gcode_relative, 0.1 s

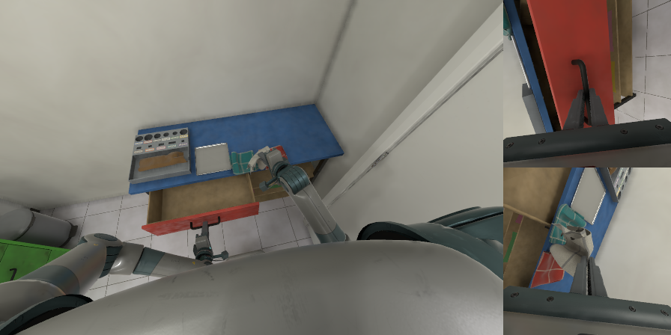R 553 -150 976, 81 17 -56, 52 24 82, 4. L 388 164 693, 83 3 -56, -56 -1 -83, 12. Base. Head -12 58. Camera 123 -13 1607, 51 -11 -85, -21 -98 0

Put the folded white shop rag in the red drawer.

T1 G91 G1 X0.0 Y0.0 Z0.0 A0.0 B0.0 C0.0 S6.5
T2 G91 G1 X-1.0 Y0.3 Z0.0 A0.0 B0.0 C0.0 S0.0
